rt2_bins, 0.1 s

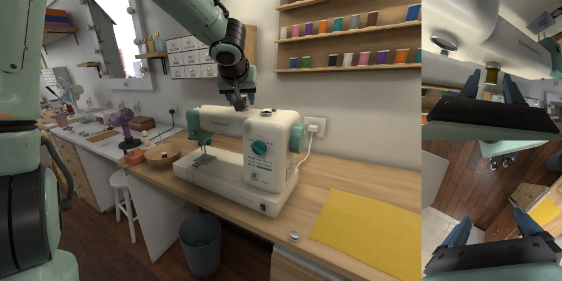R 270 -170 493, 0 0 -100, 0 100 0, 94. L 346 556 306, 32 70 -64, -91 41 0, 50. Camera 183 -5 422, 10 92 -39, 99 -14 -9

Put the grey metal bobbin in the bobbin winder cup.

0 128 128 128 128 128 128 0 128 127 134 128 128 128 120
